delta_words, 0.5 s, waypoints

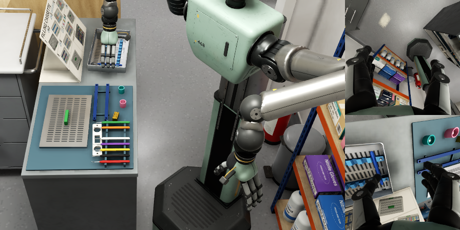R -204 1385 1632, -1 96 -29, -1 -29 -96, 93, tips 0 -59 146, 23 54 147, 0 52 147, -23 54 147. L 264 1136 780, 0 100 0, -68 0 74, 126, tips 0 76 145, 23 -74 147, 0 -74 147, -23 -74 147. Base. Camera 1487, 5 73 68, 100 -6 0

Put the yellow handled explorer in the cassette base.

R right 12 down 5 near 90 tipaway 0 close 33t500515499i500478500m500479500r500479500 L right 0 tipaway 0
